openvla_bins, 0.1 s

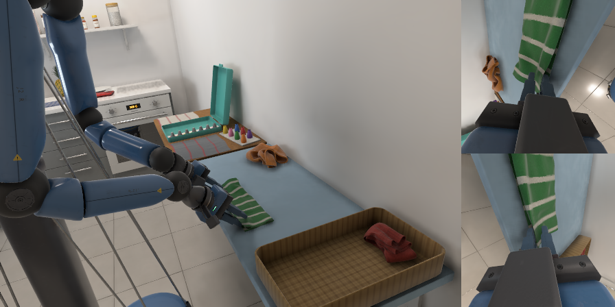R 25 185 862, 72 46 52, 56 -83 -4, 16. L -48 121 1028, 71 46 53, -57 82 4, 16. Base. Camera 540, -11 -91 -40

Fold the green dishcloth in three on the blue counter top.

124 129 127 125 126 133 44 124 129 127 125 126 133 43 128 128 128
